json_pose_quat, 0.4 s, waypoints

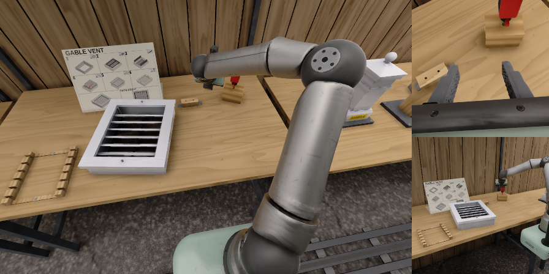R 686 -14 205, 62 -32 -72, -44 -90 1, 58. Base. Camera 7 137 696, 62 -10 -78, -17 -99 0
{"arm": {"position": [0.686, -0.014, 0.205], "rotation": [0.091, 0.904, -0.207, 0.362], "gripper": 0.058}, "base": [0.000, 0.000, 0.000]}

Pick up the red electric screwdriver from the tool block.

{"arm": {"position": [0.778, -0.136, 0.208], "rotation": [0.095, 0.896, -0.219, 0.374]}}
